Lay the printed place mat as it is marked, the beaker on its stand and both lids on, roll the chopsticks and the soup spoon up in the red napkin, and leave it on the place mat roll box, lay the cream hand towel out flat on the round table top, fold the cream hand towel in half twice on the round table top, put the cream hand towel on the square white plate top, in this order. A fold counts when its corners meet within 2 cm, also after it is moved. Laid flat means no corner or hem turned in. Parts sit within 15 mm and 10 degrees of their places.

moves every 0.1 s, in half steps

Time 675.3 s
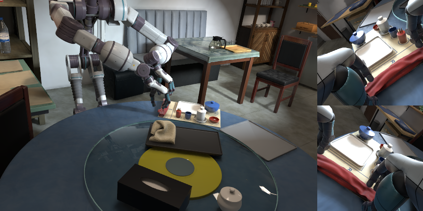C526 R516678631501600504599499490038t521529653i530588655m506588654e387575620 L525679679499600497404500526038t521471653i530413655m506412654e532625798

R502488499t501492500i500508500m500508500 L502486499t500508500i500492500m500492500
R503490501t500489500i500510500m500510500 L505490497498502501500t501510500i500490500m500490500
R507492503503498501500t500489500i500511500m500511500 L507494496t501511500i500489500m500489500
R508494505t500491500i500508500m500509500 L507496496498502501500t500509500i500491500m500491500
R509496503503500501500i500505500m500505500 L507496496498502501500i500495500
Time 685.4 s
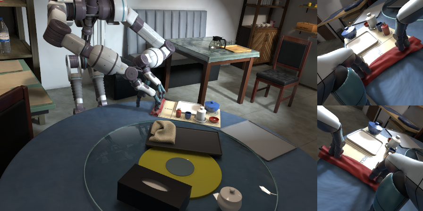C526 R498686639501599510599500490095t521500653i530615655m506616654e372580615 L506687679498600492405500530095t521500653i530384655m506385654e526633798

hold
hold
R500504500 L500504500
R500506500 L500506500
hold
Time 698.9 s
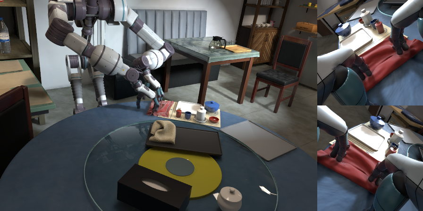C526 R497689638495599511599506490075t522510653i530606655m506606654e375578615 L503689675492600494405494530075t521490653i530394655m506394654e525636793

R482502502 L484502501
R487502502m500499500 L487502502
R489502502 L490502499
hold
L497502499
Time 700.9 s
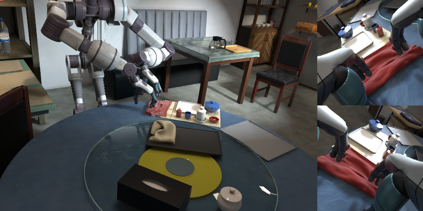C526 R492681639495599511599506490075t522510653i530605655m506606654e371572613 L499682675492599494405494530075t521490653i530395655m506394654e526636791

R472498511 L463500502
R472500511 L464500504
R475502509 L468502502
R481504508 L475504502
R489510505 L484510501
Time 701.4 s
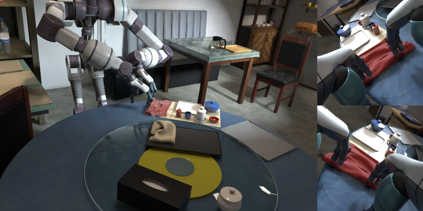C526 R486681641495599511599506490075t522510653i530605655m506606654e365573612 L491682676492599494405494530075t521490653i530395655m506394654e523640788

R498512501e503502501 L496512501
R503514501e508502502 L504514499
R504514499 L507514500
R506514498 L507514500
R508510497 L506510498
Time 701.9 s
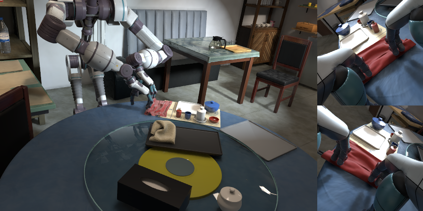C526 R487685641495599511599506490075t522510653i530605655m506606654e366574612 L492686676492600494405494530075t521490653i530395655m506394654e522641789

R511504498 L511506498e505492504
R515502497 L515502497e507488503
R518500498 L518500498e508488505
R518502498 L518502498
R517502496 L517500496
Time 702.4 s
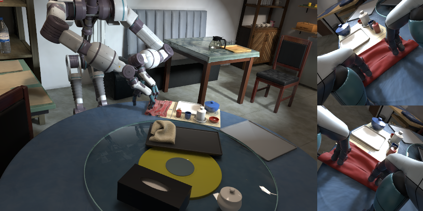C526 R491685640495599511599506490075t522510653i530605655m506606654e370575613 L496686675492600495405494530075t521490653i530395655m506394654e523638790

R517500496 L517500496
R517500496 L517500496
R517500496 L517502496
R517500496 L517500496
R517500496 L518500498
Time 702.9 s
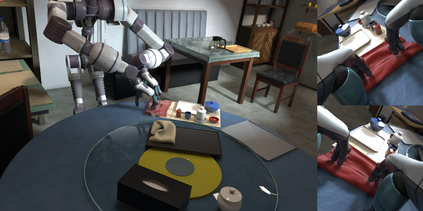C526 R495685639495599511599506490075t522510653i530605655m506606654e373575615 L500686674492599495405494530075t521490653i530395655m506394654e524637791

R518502498 L518500498
R518502498 L517502496
R518502498 L517502496
R517502496 L517502496
R515500497 L515498497
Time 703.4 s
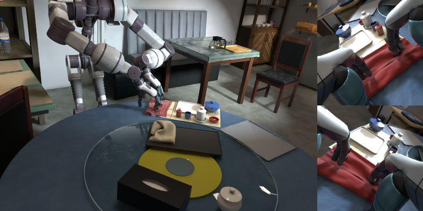C526 R499686639495599511599506490075t522510653i530605655m506606654e377576616 L504687673492599494405494530075t521490653i530395655m506394654e525636792

R512494497 L512494497
R509488499e506488501 L509488499
R504482499e504482499 L504482499
R503480501 L503480501
R502482499 L502482499
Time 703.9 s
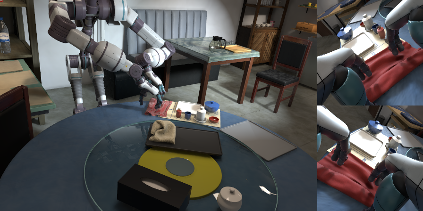C526 R501682638495599511599506490075t522510653i530605655m506606654e378574616 L506683673492599494405494530075t521490653i530395655m506394654e527634792

R502490499 L502488499
R500496500
hold
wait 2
R489502502 L488502503
R477502505 L477502505e498504497
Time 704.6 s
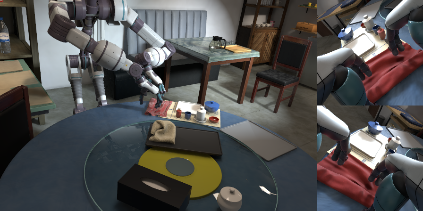C526 R501681639495599511599506490075t522510653i530605655m506606654e378573616 L505682673492599494405494530075t521490653i530395655m506394654e527634791

R462502508 L462502508e493510493
R453502512 L452502507e489516490
R447504513 L444506510e483522489
R449506514 L446506509e483522489
R459506510 L459506507e486518490
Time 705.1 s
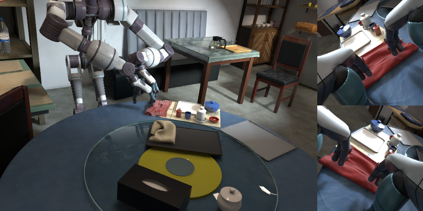C526 R489682641495599511599506490075t522510653i530605655m506606654e368573613 L494683675492599494405494530075t521490653i530395655m506394654e524638789

R471510507 L470510505
R486514504 L488512503
R500516500 L500514500
R506518498 L506516498
R506516498 L506516498
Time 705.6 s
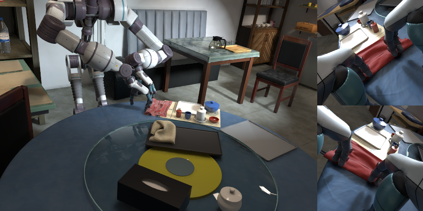C526 R486685642495599511599506490075t522510653i530605655m506606654e366575613 L490686676492600494405494530075t521490653i530395655m506394654e522640789

R507514500 L507514500
R511510498 L511510498
R515506497 L515506497
R517502496 L518504498
R519500497e519494504 L519504497
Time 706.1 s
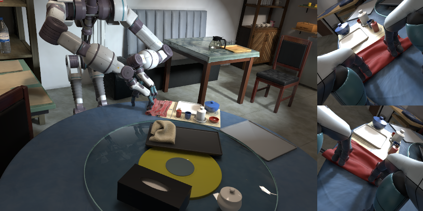C526 R489688642495599511599506490075t522510653i530605655m506606654e369577613 L493688675492600494405494530074t521490653i530395655m506396654e522640790

R519500497 L519504497m500497501
R518500495 L519502497m500495502
R518502495 L519502497
R518500495 L521504496m500495502
R519502497 L521504496m500495501
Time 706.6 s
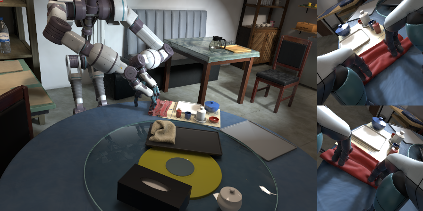C526 R493687641495599511599506490074t522510653i530605655m506605654e373576615 L498687674492600494405494530074t521490653i530395655m506396655e524638791

R519502497 L519506497
R519502497 L519506497
R518502495m500502501 L519506497m499494501
R518504495i499500500m500501501 L521506496e509488503
R519502497 L521506496
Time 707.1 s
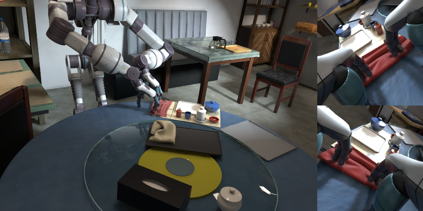C526 R498688640495599511599506490075t522510653i530605654m506606655e377577616 L502687674493600494405495530074t521490653i530395655m506395654e525636791

R519502497i499501500m500499500 L519506497
R517496496 L517502496
R512490497i500501500e511488502 L515496497m500494501
R508478497 L511486498m500495500
R505474497 L504476499
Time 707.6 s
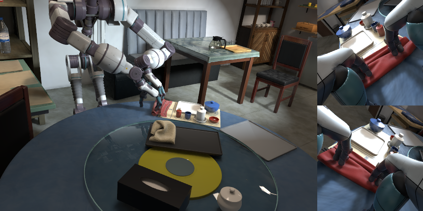C526 R501686639495599511599506490075t522510653i529606654m506606655e380575617 L506687673492600495405494530076t521490653i530395655m505391655e526635792

R502474499 L502476499m500502500
R500480500 L500482500m500504500
L500492500m500504500
hold
hold
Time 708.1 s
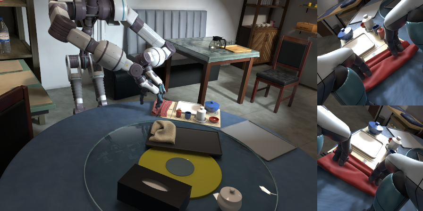C526 R502682639495599511599506490075t522510653i529606654m506606655e379573616 L506683673492599494405494530075t521490653i530395655m505393655e527634791

hold
R500500500
R500498500t500503500i500496500m500496500 L500498500t500497500i500503500m500504500
Rt500506500i500493500m500493500 Lt500494500i500506500m500507500
R500496500t500509500i500490500m500490500 L500496500t500490500i500509500m500510500
R500494500t500511500i501489500m500489500 L500494500t500489500i500510500m500510500
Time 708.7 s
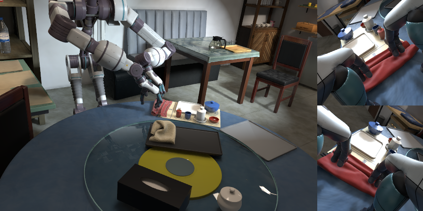C526 R502681639495599511599506490063t522515653i529599655m506599655e379573616 L506682673492599494405494530063t521484653i530401655m505400655e527633791

R500492500t500510500i501489500m500489500 L500492500t500490500i500511500m500511500
R500492500t500510500i500495500m500494500 L500492500t500491500i500506500m500506500
R502494499t500502500i500495500m500494500 L503492501t500498500i500506500m500506500
R506494498t500503500i500495500m500494500 L509494499t500497500i500506500m500506500
R512496497t500504500m500494500 L515496497501500502500t500497500i500506500m500506500
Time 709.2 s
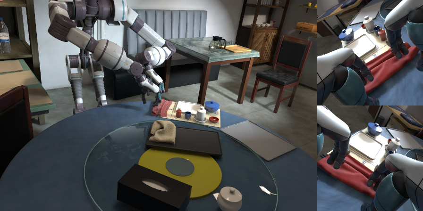C526 R502679639495599511599506490040t522526654i530587655m506586655e379572616 L507680673492599494405494530040t522474653i530413655m505413655e528633791

R518498495499500503500t500505500i500495500m500494500 L519500497t500495500i500506500m500506500
R521502496t500505499i500495500m500494499 L524500496499500503500t500495500i500506500m500506500
R522502497499500503500t500506499i500495500m500494499e525498510 L525502498501500504500t500495500i500506500m500506500
R522502497499500503500i500495500m500494500e524498511 L525502498t500495500i500506500m500506500
R521500496499500503500i500495500m500495500e524502511 L525500498501500502500t500495500i500506500m500506500
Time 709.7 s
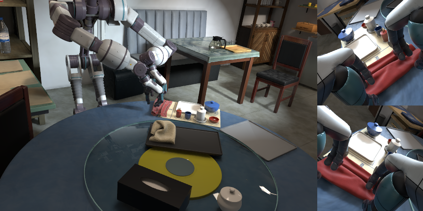C526 R507679638493599511599508490023t522534653i530579655m506576654e384572618 L512680672489599495405491530024t522467654i530423655m505422655e529631792

R521502496t499503500i500495500m500495500e521506510 L525500498501500502500t500494500i500507500m500506500
R521502496501500502500i500495500m500495500 L527502497501500504500t500494500m500506500
R521500496501500502500t500503501i500495500 L526502495t500494499i500504499m500504499
R521502496499500503500t500503501i500495500 L525502498501500502500t499494499
R521502496499500503500t500504500 L525500498501500502500t499495500
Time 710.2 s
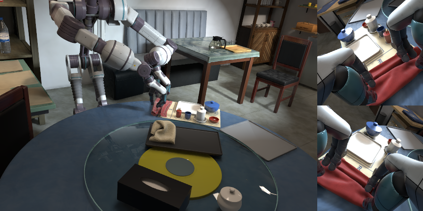C526 R512680637491599512599510490012t521538654i530572655m506570655e389574621 L519681672487599496405489530007t522458653i530431654m506430654e530628793

R520500494499500503500t500506500 L525500498e509486503
R520500494499500503500t500506500 L524500496499500503500t500499500i500501500m500501500
R521502496499500503500t500505500 L524502496501500504500t501496498i500503499m500502499
R522502497t500503499i500498499m500499499 L525502498t500499500i500499500m500500501
R521500496501500502500t500502500i499500500m499500500 L525502498501500502500m500499501
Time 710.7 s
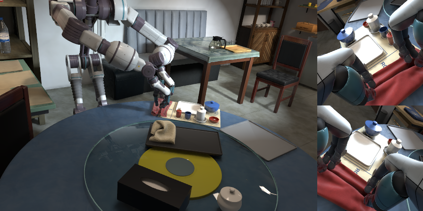C526 R518680636488599512599513490003t522545653i530569654m506570654e394577624 L525681671484599496406486530001t522453652i530432654m506431654e532626794

R521500496i500501500 L525502498501500502500i500498501
R521502496499500503500i500501500m500501500 L525500498502500503500
R522502493499500503500 L527500497
R523500495499500503500 L526500495499500503500
R519504497499500503500 L522504497499500503500
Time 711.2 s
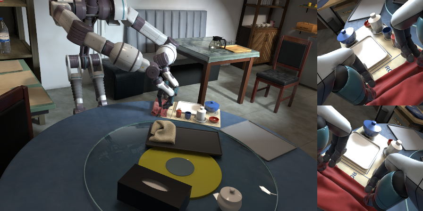C526 R523680635486598512598515490003t522546654i530570654m506570654e400580627 L531681670482598498406483530003t521454653i530430655m506430655e533624794

R515506497e519502511 L516506499
R509512499 L510512501
R503514498 L504516499
R500518500 L502518499
R499518498 L499518498
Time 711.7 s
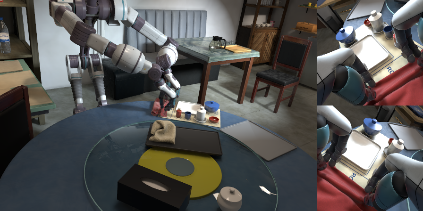C526 R525683634485598512598516490003t522546654i530570654m506570654e402582629 L534684670481598498406482530003t521454653i530430655m506430655e532625794

R500516500 L500516500
R502512499 L500514500
R501508502
L500504500
R500502500
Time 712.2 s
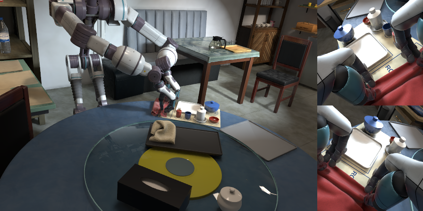C526 R525686634485598512598516490003t522546654i530570654m506570654e403584630 L534687670481598498406483530003t521454653i530430655m506430655e532626794

hold
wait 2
R500502500 L500502500
R500506500 L498506501
R500510500 L498510501
R500510500 L500510500
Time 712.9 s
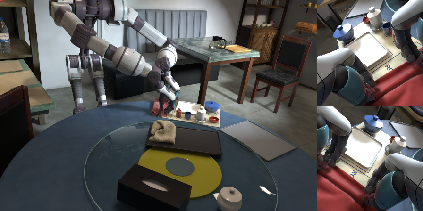C526 R525687634485598512598516490003t522546654i530570654m506570654e403585630 L534688670481598498406483530003t521454653i530430655m506430655e531626795

R500508500 L500508500
R500506500 L500508500
hold
L500504500501500502500m500499500
hold
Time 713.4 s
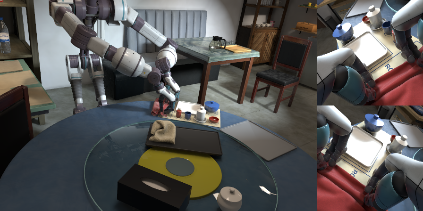C526 R525688634485598512598516490003t522546654i530570654m506570654e403586630 L534689670481598498406483530003t521454653i530430655m506431654e531627794

hold
L498504501
Rt500498500i500502501m500502501 Lt500502500i500498500m500496501
R497502499501500497500 L496504501498500497500i500497500
R496502501499500496500 L494504502498500494500m501496501
R493502500500500493500t500497500i500502500m500504501 L492502503498500494500t500502500i501496500m501493501e501496502
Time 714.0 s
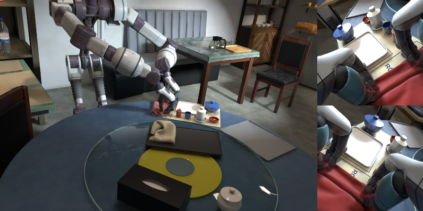C526 R525688634487598512598514490006t522545653i530572655m506571654e402586629 L533689670483598497406485530006t521456653i530428654m506429654e531627795

R493502500t500499500i500500499m500503501 L494504502498500494500
R493502500499500496500t500496500i500504500m500506501 L494504502t500504500i500495500m500492501
R494502502499500496500t500499500i500501500m500503501 L494502502499500496500t500502500i500498500m500494502
R494502502t500496500i500504500m500506500 L494502502499500496500t500504500i500496500m499492502
R494502499501500497500t500499500i500501500m500503500e494494494 L496504501498500497500
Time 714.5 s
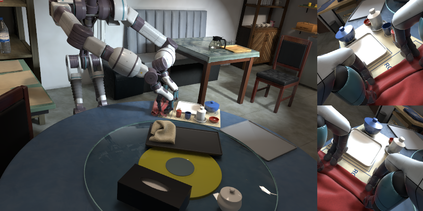C526 R523688634491599511599510490013t521541653i530574655m506576655e399585627 L532689671488599496405489530015t521459653i530423654m506423654e531627795

R494504499501500497500t500496500i500504500m500506500 L496504501498500497500t501504500i500497500m499491502
R496502501501500497500t500499500i500501500m500503501 L497504502i500499500
R494502502501500497500t500496500i500504500m500506500 L496504501499500498500t500504500i500497500m500490502
R496502501501500497500t500498500i500502500m500504501 L496504501499500498500i500498500
R496504501499500496500t500495500i500505500m500506500 L496504501499500496500t500504500i500496500m500489502
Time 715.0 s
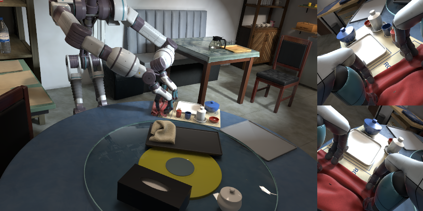C526 R522688634494599511599507490021t521538653i530578655m506581654e397584626 L531689671490599495405492530024t521464653i530420654m506419654e531628796

R494502502500500493500t500498500i500502500m500503501 L497504502498500494500i500498500m500491502
R494502502500500493500t500496500i500504500m500507501 L495506503497500492500t500504500i500496500m500489502
R493504500500500493500t500498500i500501500m500504501 L494506502498500494500i500498500m500492502
R494504502t500495500i500504500m500507500 L494506502498500494500t500504500i499496500m499490502
R496504501499500496500t500498500i500501500m500503500 L497506502i499498500
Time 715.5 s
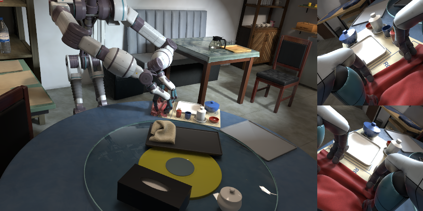C526 R520688635500599510599501490032t521533653i530583655m506587654e393583624 L529689671496600493405498530035t521469653i530415654m506411654e530629796

R496504501499500496500t500496500i500504500m500505500 L497506502498500497500t500504500i500496500m500490501
R496504501499500496500t500495500i500505500m500506501 L497506502498500497500
R497504499501500497500
Lm500495502
R502502499 L502506499500500500500t501502500
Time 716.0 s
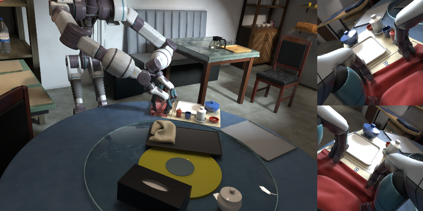C526 R520689635503599510599498490042t521527653i530589655m506591654e391584623 L528689672499600492405501530043t521472653i530411654m506406654e529629797

Lm500498502
Rm499502501 L502506499t501497500i500501500m500498501
Lt500493499i500503500m500501500
Lt500490498i500505499m500502499
Rm500501501 Lt500493499
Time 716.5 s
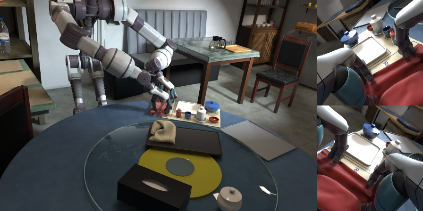C526 R520689635503599510599498490043t521526653i530589655m505591654e391584623 L528689672499600492404502530036t522467652i530414654m506408654e529629796

Lt500498500i500501500m500501500
Rt501499500i500501500m500502501 Lt500510502i500494501m500502501
Lt500511501m500501501
R497504499i500501500 L496504501t500508501i500497501m500503502
Rt500498500i500502500m500504501 Lt500505500i500497500m499500501
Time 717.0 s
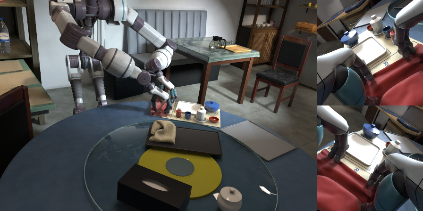C526 R520689635503599510599498490044t521526653i530590655m506591654e391584623 L529689672499600492405502530044t522473653i530410655m506408654e529629797

R496504501t500499500i500501500m500503501 L494506502t500502500i500499500m499501501
Rt500497500i500503500m500505501 L494506502t500504500i500496500m500498500
R497504499t500499500i500501500m500503501 L494506502t500501500i500499500m500501500
R497504499t500497500i500503500m500505501 L494508502t500504500i500496500m500498499
R496504501t500499500i500501500m500503501 L494506502t500502500i500499500m500501499
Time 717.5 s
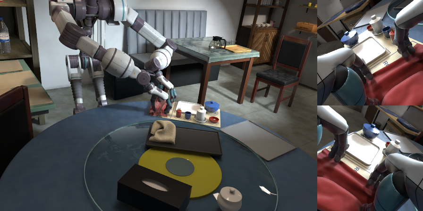C526 R519689635503599510599498490049t521524653i530593655m506594655e390583622 L528689672499600492405502530050t522477653i530407655m506405655e529630797

Rt500496500i500503500m500506501 L494506502t500505500i500496500m500497500
R496504501t500499500i500501500m500504500 L494506502t500502500i500499500m499500500
Rt500496500i500503500m500506500 Lt500506500i500496500m500497500
R497504499t500499500i500501500m500504500 L494506502t500502500i500499500m500499500
R497504499t500496500i500503500m500506500 Lt500504500i500496500m500496500
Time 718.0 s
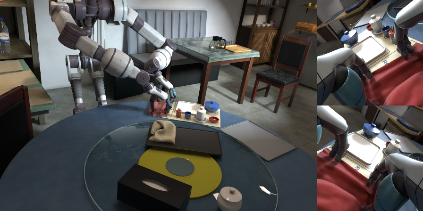C526 R518689635503599510599498490056t521520653i530596655m506598654e389583622 L526689672499600492405502530060t521482653i530402655m506401654e529630797

R497502499 L494504502t500504500i500496500m500496500
Rm500505501 Lm500497501
R500502500t500498500 L498504501t500503500
Re506494501 Lt500501500
Rm500502501
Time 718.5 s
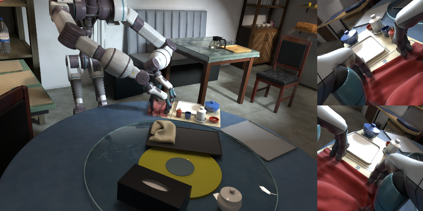C526 R517689635503599510599498490061t521517653i530598655m506601654e389583622 L526689672499600492404502530067t521486653i530399655m506398654e529630797

Rm500501501
hold
Rm500500501
R500500500 L500504500
R502496499m500500501 L500500500
R502492499m500499500 L502496499
